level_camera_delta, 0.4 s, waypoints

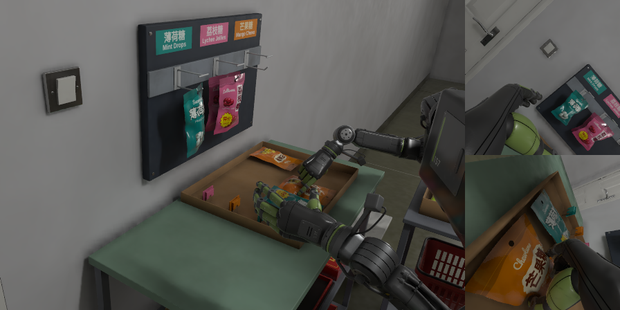R 302 681 1261, -35 90 24, -54 1 -84, 46, tips 14 12 124, 15 103 124, 7 43 74, -10 41 66, -21 39 60. L 139 408 736, -14 -2 99, 99 10 14, 96, tips 15 12 123, 21 -106 124, 4 -106 125, -13 -107 122, -28 -104 102. Base. Camera 699, 3 41 91, 100 -6 0

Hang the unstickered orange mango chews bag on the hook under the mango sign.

R500502499500500499466t502521497i501471502m500500496r500500496l500500496 L499500499500500500500 B500500500
